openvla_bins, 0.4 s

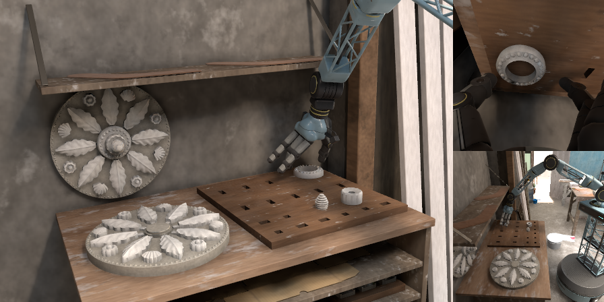R 264 32 1605, -13 83 55, -87 17 -46, 112, tips 0 -69 176, 30 124 157, 0 66 178, -30 123 159. Base. Camera 541, -5 -96 -27

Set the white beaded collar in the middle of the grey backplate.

135 126 134 128 129 129 188 128 128 128 128 128 128 128 128 128 128 128 128 128 128 128
